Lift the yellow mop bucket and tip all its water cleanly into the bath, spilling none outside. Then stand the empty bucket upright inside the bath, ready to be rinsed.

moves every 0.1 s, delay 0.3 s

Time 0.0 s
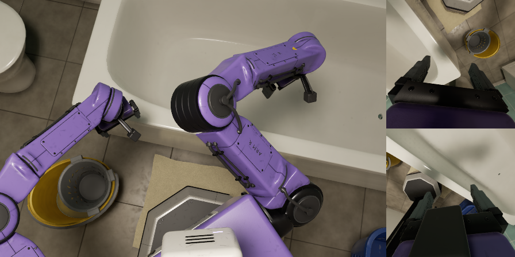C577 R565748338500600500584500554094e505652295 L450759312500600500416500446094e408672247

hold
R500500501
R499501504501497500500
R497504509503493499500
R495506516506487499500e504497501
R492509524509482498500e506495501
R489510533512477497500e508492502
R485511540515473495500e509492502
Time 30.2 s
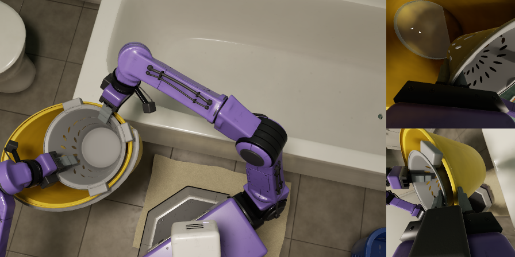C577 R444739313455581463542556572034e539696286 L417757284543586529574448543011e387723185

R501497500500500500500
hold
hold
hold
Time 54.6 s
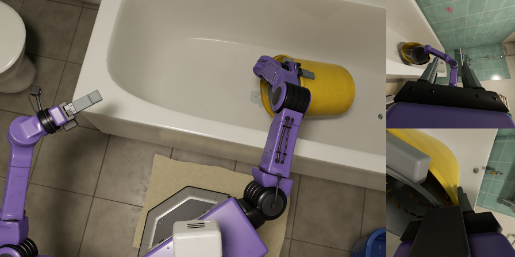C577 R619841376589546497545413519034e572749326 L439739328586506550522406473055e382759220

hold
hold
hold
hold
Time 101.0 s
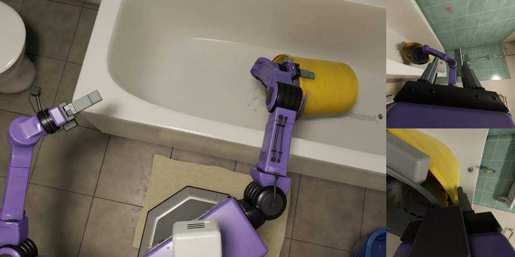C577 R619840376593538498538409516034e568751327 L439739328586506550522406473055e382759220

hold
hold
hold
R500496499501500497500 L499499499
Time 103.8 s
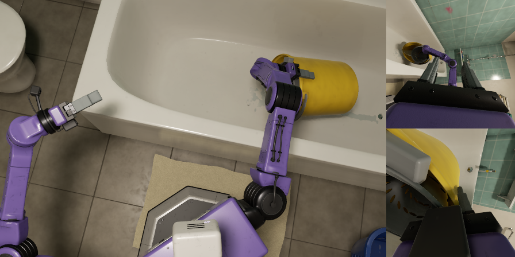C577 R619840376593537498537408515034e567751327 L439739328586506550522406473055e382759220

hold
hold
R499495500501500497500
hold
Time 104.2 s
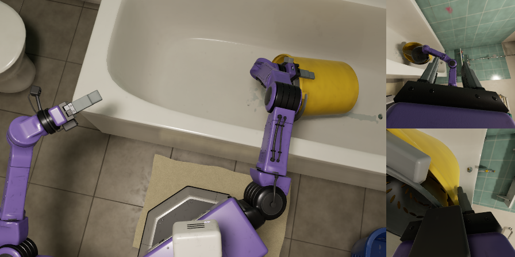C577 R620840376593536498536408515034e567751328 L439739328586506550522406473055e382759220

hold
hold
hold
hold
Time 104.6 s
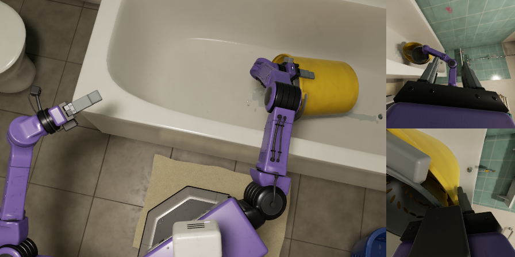C577 R619840376593536498536408515034e567751328 L439739328586506550522406473055e382759220

hold
hold
hold
hold
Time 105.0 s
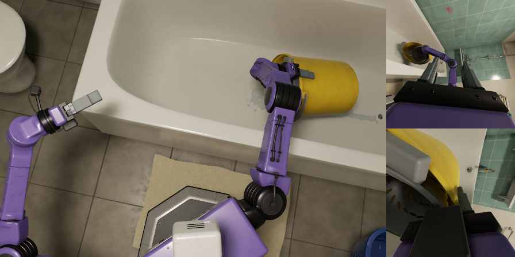C577 R619840376593536498536408515034e567751328 L439739328586506550522406473055e382759220

hold
hold
hold
hold
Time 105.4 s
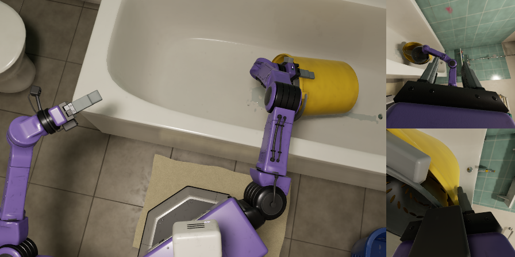C577 R619840376593536498536408515034e567751328 L439739328586506550522406473055e382759220

hold
hold
hold
hold
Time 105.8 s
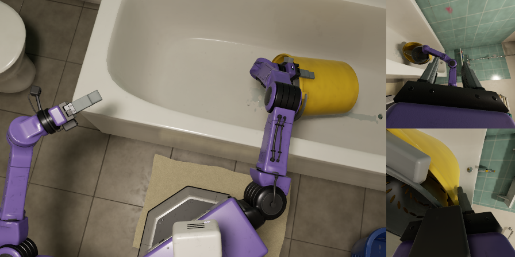C577 R619840376593536498536408515034e567751328 L439739328586506550522406473055e382759220

hold
R500496499501500497500
hold
hold
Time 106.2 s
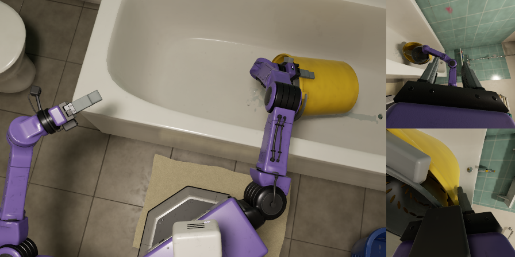C577 R619840376593536498536408515034e567751328 L439739328586506550522406473055e382759220

hold
hold
hold
hold
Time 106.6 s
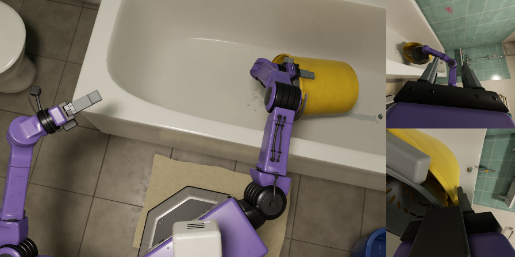C577 R619840376593536498536408515034e567751328 L439739328586506550522406473055e382759220

hold
hold
R500495500501500496500
hold
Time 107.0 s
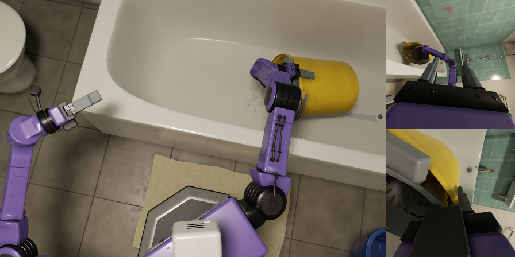C577 R619840376593536498536408515034e567751328 L439739328586506550522406473055e382759220

hold
hold
hold
hold
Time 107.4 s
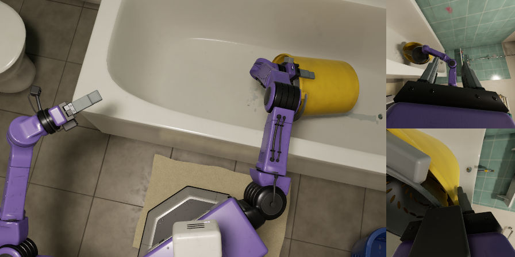C577 R620840376594535498535407515034e566752328 L439739328586506550522406473055e382759220

hold
hold
hold
hold
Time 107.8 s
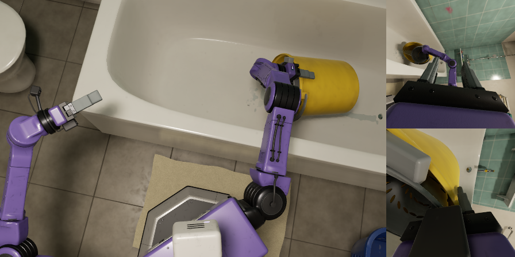C577 R620840376594535498535408515034e566752328 L439739328586506550522406473055e382759220

hold
hold
hold
hold
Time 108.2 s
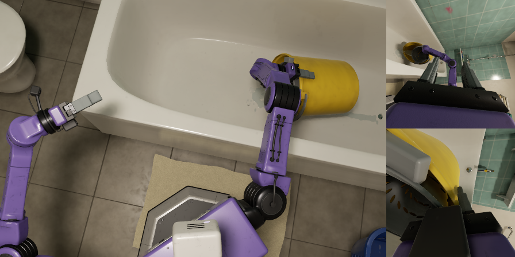C577 R620840376594535498535408515034e566752328 L439739328586506550522406473055e382759220

hold
hold
R499496499501500497500
hold
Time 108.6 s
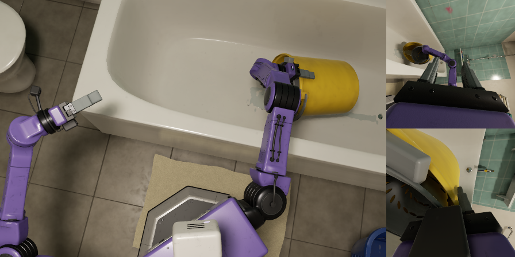C577 R620840376594535498535408515034e566752328 L439739328586506550522406473055e382759220

hold
hold
hold
hold
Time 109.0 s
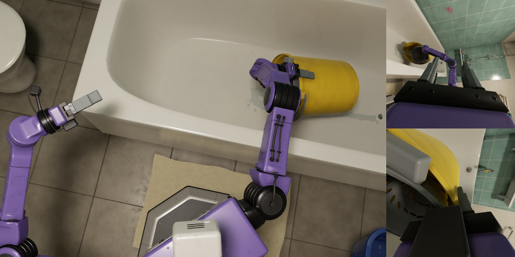C577 R619840376594535499535407514034e566752328 L439739328586506550522406473055e382759220

hold
hold
R500495500
R500495500501500497500
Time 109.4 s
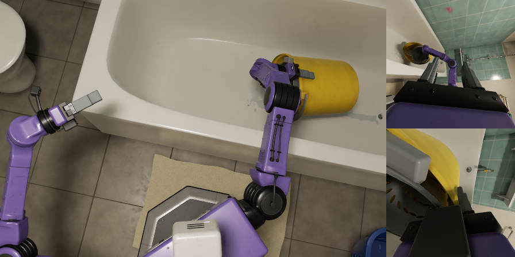C577 R619840376594535498535407514034e566752328 L439739328586506550522406473055e382759220

hold
hold
hold
hold
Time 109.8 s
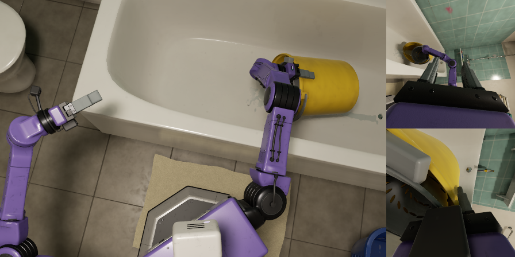C577 R620839376594535498535407514034e566752328 L439739328586506550522406473055e382759220

hold
hold
hold
hold
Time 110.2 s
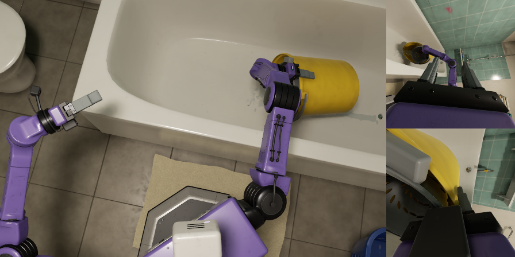C577 R620839376594535499535407514034e566752328 L439739328586506550522406473055e382759220

hold
hold
hold
hold
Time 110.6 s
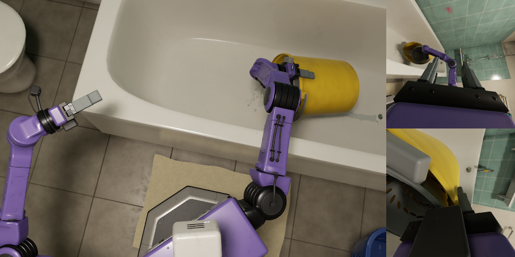C577 R620839376594535499535407514034e566752328 L439739328586506550522406473055e382759220

R500496499501500497500
hold
hold
hold
